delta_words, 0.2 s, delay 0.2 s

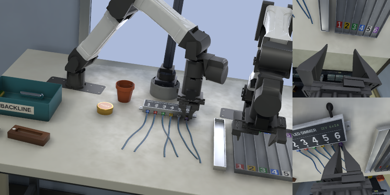R 198 731 1320, -2 99 -16, 99 0 -13, 9. L 337 630 1052, 1 100 2, 98 -1 -20, 75. Camera 750, 4 46 89, 100 -10 0

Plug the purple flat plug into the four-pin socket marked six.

R away 2 ccw 1 close 9 L right 0
